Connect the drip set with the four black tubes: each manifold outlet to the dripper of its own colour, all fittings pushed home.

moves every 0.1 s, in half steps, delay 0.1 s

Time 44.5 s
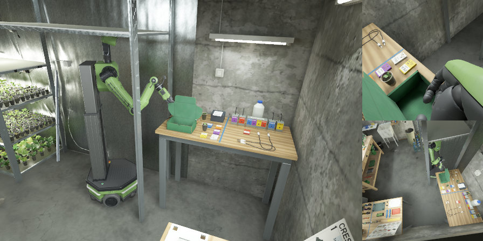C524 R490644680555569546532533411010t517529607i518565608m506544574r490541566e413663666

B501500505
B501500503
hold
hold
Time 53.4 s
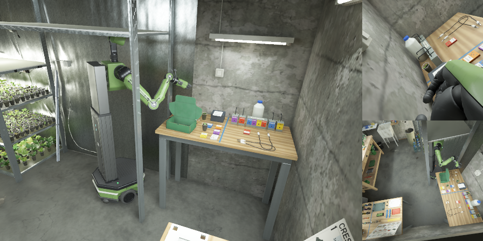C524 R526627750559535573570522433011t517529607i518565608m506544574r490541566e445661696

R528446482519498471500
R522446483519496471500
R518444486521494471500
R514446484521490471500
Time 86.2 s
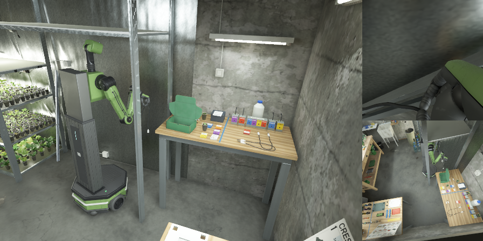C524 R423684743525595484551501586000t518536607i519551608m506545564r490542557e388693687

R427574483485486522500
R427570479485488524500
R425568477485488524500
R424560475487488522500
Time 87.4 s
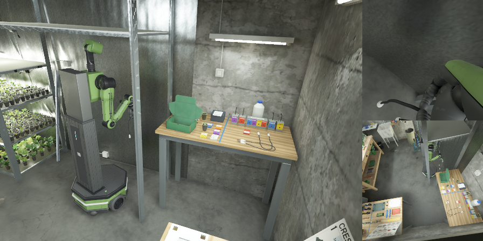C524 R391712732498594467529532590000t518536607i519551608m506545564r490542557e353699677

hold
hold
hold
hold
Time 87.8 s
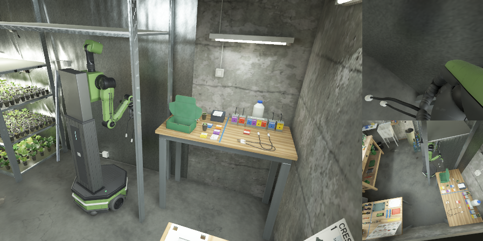C524 R391712732498594467529532590000t518536607i519551608m506545564r490542557e353699677

hold
hold
hold
hold
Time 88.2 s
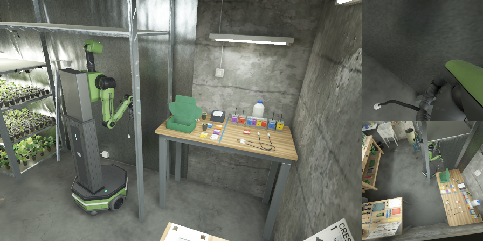C524 R391712732498594467529532590000t518536607i519551608m506545564r490542557e353699677

hold
hold
hold
hold
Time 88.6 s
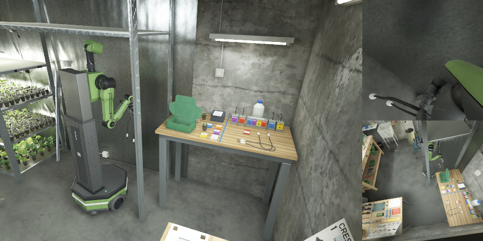C524 R391712732498594467529532590000t518536607i519551608m506545564r490542557e353699677

hold
hold
hold
hold
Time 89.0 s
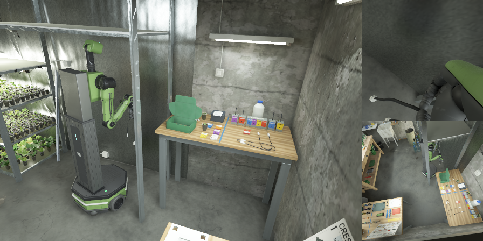C524 R391712732498594467529532590000t518536607i519551608m506545564r490542557e353699677

hold
hold
hold
hold
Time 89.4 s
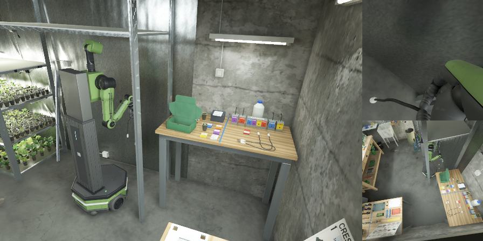C524 R391712732498594467529532590000t518536607i519551608m506545564r490542557e353699677

hold
B500500498
B500500493
B500500487
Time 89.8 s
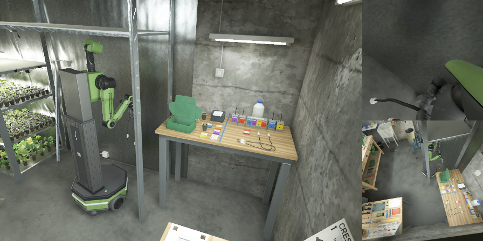C524 R391712732498594467529532590000t518536607i519551608m506545564r490542557e353699677

B500500482
B500500477
B500500471
B500500466
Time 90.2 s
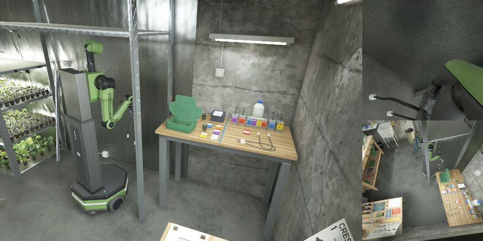C524 R393712728496594467534532588000t518536607i519551608m506545564r490542557e352699676

R500500498 B500500461
B500500456
B499500451
R500498500500500500500 B499500447
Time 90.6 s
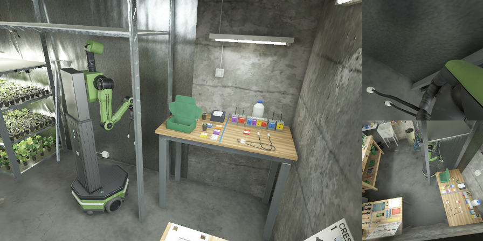C524 R397712718492594468544532584000t518536607i519551608m506545564r490542557e351699671

B499500443
B500500438
B500500435
R500500500 B500500431
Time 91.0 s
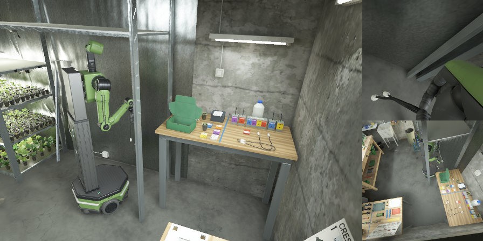C524 R401712704487594470558532575000t518536607i519551608m506545564r490542557e347699666

B499500428
R500500498 B499500424
B499500421
B499500418
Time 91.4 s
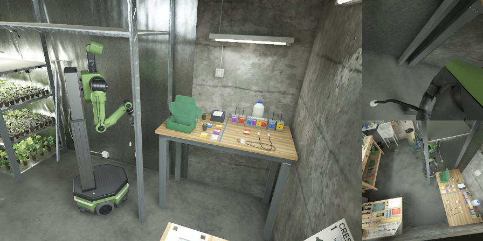C524 R402712685481594473572532561000t518536607i519551608m506545564r490542557e342699659

B499500416
B500500414
B500500412
B499500411
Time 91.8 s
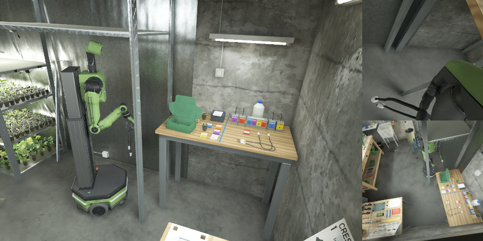C524 R398712664475594478585532542000t518536607i519551608m506545564r490542557e334699653

B499500410
B499500409
B499499408
B499499408
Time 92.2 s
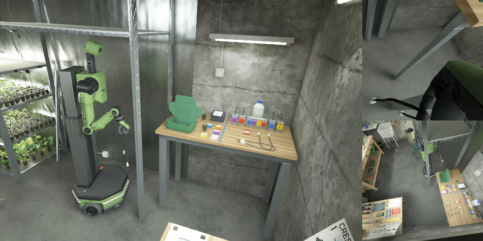C524 R389712643470594486593532519000t518536607i519551608m506545564r490542557e324699649

B500499408
B500499410
B499499411
B499499412
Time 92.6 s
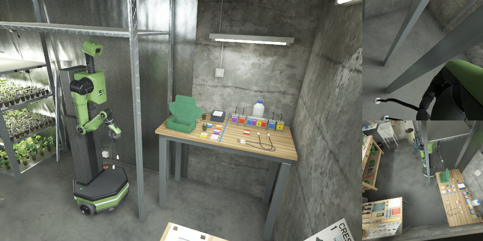C524 R374712625467594494594532494000t518536607i519551608m506545564r490542557e313699648

B499499412
B499499414
B499499417
B499499419
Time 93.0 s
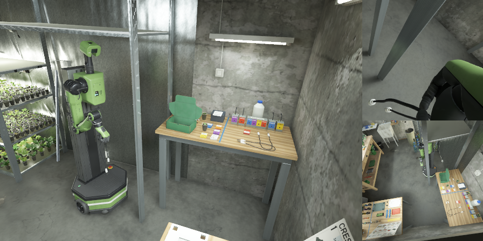C524 R356712612467594502590532471000t518536607i519551608m506545564r490542557e303699650

B499499423
B499499426
B499499429
B499499432
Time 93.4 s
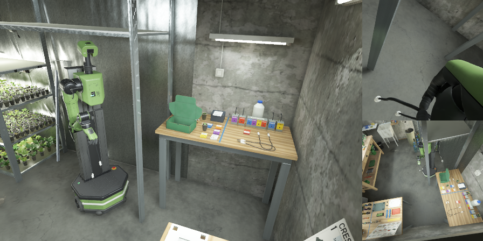C524 R338712605468594509581532452000t518536607i519551608m506545564r490542557e294699653

B499499437
B499499441
B499499445
B499499449
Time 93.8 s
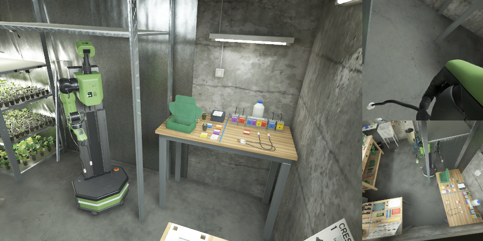C524 R323712602470594515572532438000t518536607i519551608m506545564r490542557e288699657

B499499453
B499499458
R502500500 B500499464
B500499469
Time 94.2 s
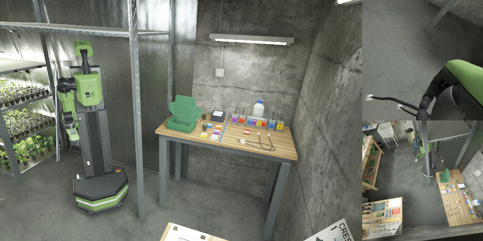C524 R311712602473594519563532429000t518536607i519551608m506545564r490542557e284699661

B499499475
B499499480
B499499484
B500499490
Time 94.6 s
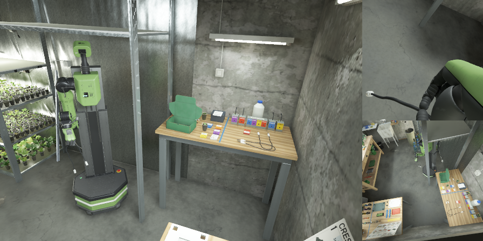C524 R305712602474594521558532425000t518536607i519551608m506545564r490542557e282699664

B500499496
hold
hold
hold
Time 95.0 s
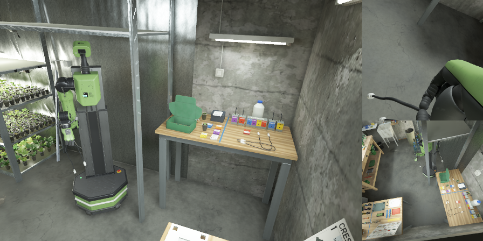C524 R304712602474594521557532424000t518536607i519551608m506545564r490542557e281699664

B500500500
hold
hold
hold
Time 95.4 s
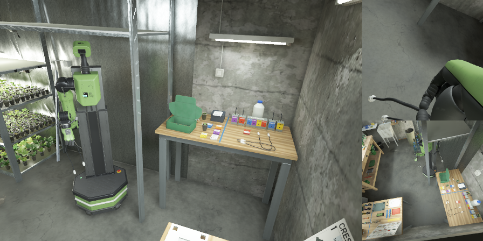C524 R304712602474594521557532424000t518536607i519551608m506545564r490542557e281699664

hold
hold
hold
hold
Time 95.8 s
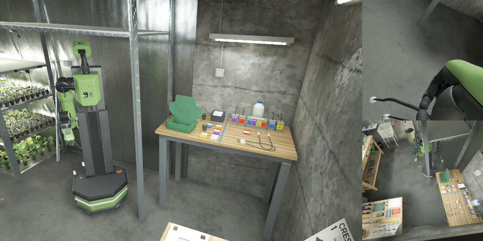C524 R304712602474594521557532424000t518536607i519551608m506545564r490542557e281699664

hold
hold
hold
hold
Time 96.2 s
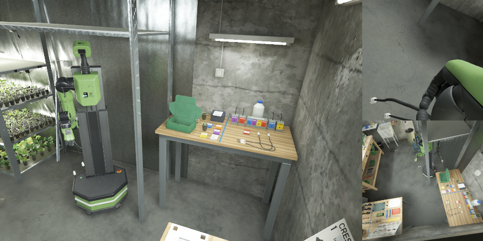C524 R304712602474594521557532424000t518536607i519551608m506545564r490542557e281699664

hold
hold
hold
hold
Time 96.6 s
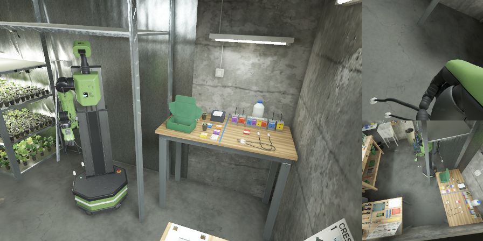C524 R304712602474594521557532424000t518536607i519551608m506545564r490542557e281699664

hold
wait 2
B503500498
B512500492
B524500485
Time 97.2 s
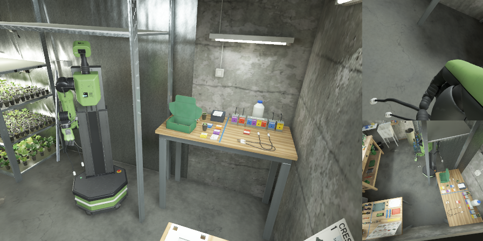C524 R304712602474594521557532424000t518536607i519551608m506545564r490542557e281699664

B537500480
B547499476
B556499468
B562499463
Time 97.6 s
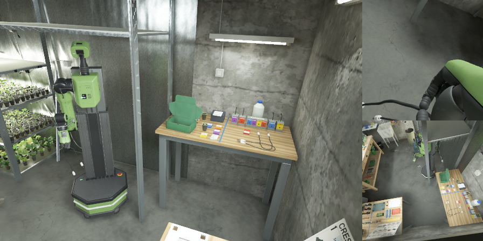C524 R302712590476594523551532420000t518536607i519551608m506545564r490542557e284699654

B566499460
B568498456
B568498455
B565498457
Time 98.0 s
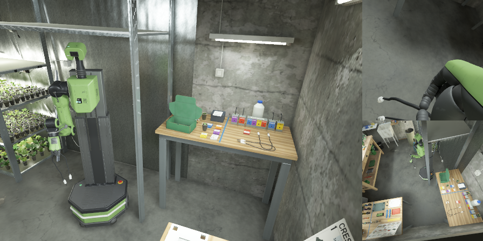C524 R297712566479594525541532415000t518536607i519551608m506545564r490542557e287699632

B560499460
B552499464
B543499470
B533500476
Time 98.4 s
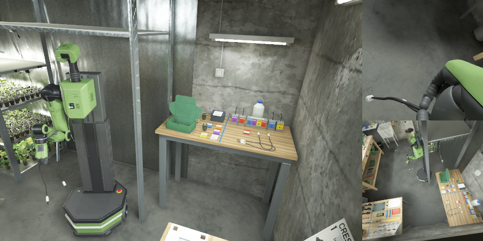C524 R290712544482594528531532411000t518536607i519551608m506545564r490542557e287699611

B521500486
B510500494
B507500506
B515501524
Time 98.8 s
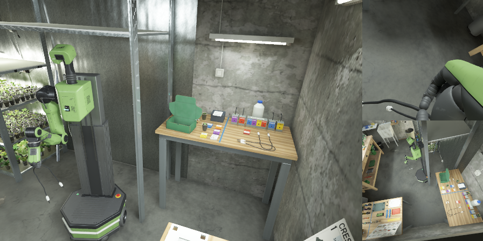C524 R287712535483594529527533409000t518536607i519551608m506545564r490542557e287699602

B528501544
B538502559
R503502492 B543503567
B543503569
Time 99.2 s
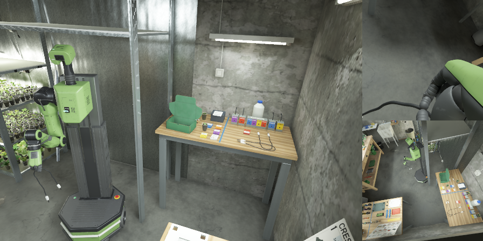C524 R295712523480594526536532413000t518536607i519551608m506545564r490542557e289699589

B539503561
B531502548
B521501531
B509501513
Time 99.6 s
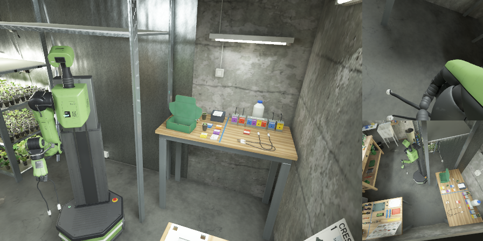C524 R314712502476594523551532421000t518536607i519551608m506545564r490542557e295699566

R497498504
B500501500
B502501503
B504501506
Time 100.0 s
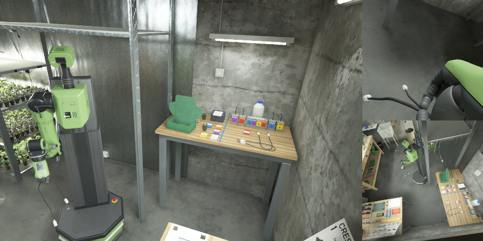C524 R316712500475594522553532422000t518536607i519551608m506545564r490542557e296699563

B505501508
B506501509
B507501510
B508501511
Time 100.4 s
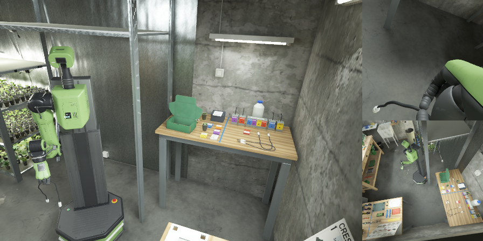C524 R319712498475594522555532423000t518536607i519551608m506545564r490542557e297699561

B509501512
R502500500 B509501513
B509501515
B510501515
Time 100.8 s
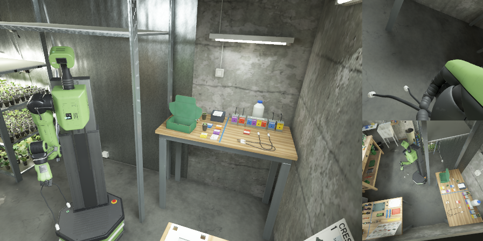C524 R323712494474594521558532425000t518536607i519551608m506545564r490542557e300699556

B511501516
B511501516
B511501516
B511501517
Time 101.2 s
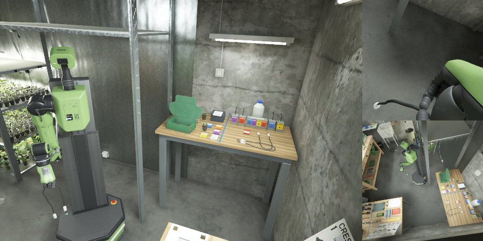C524 R329712490473594519561532428000t518536607i519551608m506545564r490542557e302699551

B511501517
R500500500 B511501517
B511501516
B511501515
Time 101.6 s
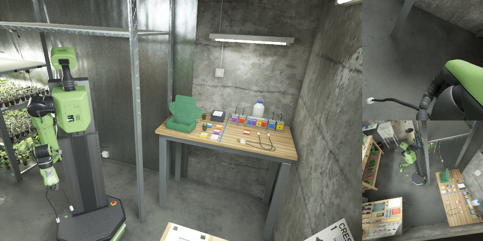C524 R336712485472594518565532431000t518536607i519551608m506545564r490542557e306699545

B510501515
B509501515
B509501514
B508501513
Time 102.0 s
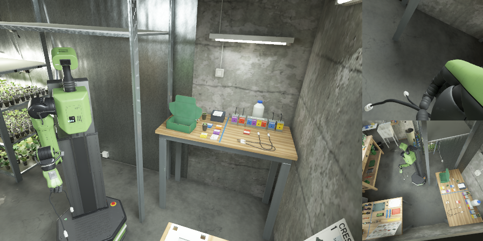C524 R341712482471594517568532434000t518536607i519551608m506545564r490542557e309699540

B508501511
B506501510
B506501509
B504501508
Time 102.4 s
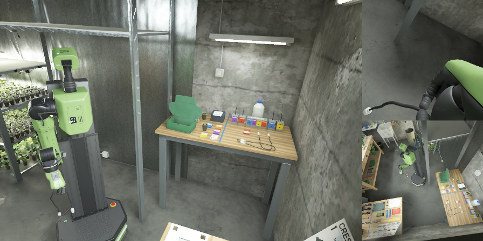C524 R346712479471594516570532436000t518536607i519551608m506545564r490542557e312699536

B504501507
B502501505
B502501503
hold
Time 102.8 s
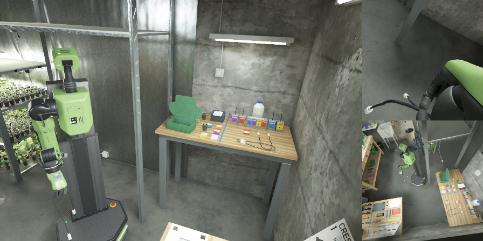C524 R348712478471594515571532438000t518536607i519551608m506545564r490542557e313699534

B500501502
hold
B501501503
B502501504
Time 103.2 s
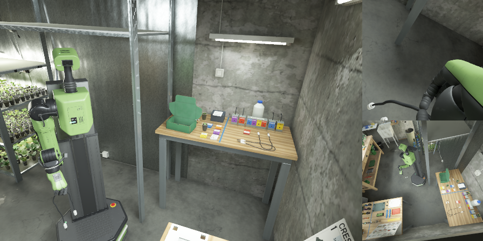C524 R348712478471594515571532438000t518536607i519551608m506545564r490542557e313699534

B502501503
B502501502
B503501503
B503501504
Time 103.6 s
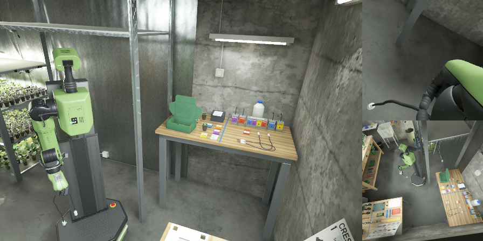C524 R350712477470594515572532438000t518536607i519551608m506545564r490542557e314699533

B503501504
B503501505
B504501506
B504501506
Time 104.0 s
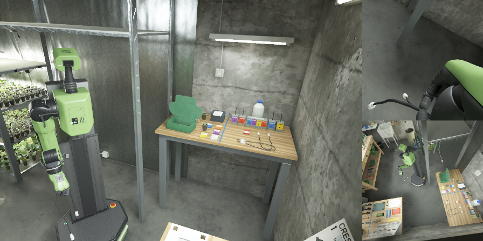C524 R352712476470594514573532440000t518536607i519551608m506545564r490542557e315699532

B504501506
B504501506
B505501507
B505501507
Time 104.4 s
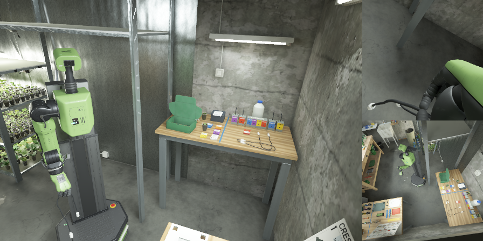C524 R355712475470594514574532441000t518536607i519551608m506545564r490542557e317699530

B505501507
B505501507
B505501508
B505501508
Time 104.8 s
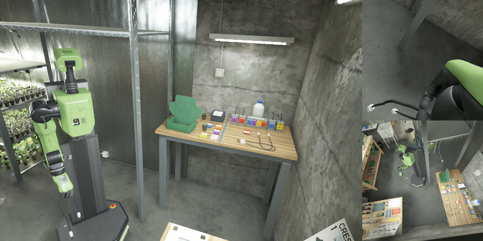C524 R358712473470594513575532443000t518536607i519551608m506545564r490542557e319699527

B505501509
B505501509
B505501509
B506501508
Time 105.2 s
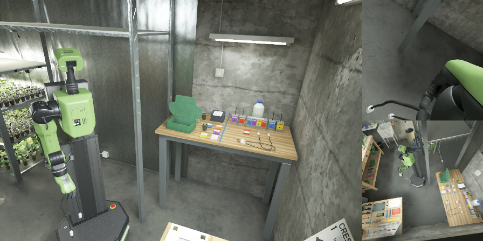C524 R361712472469594512577532445000t518536607i519551608m506545564r490542557e321699525

B506501509
B505501508
B505501508
B505501509
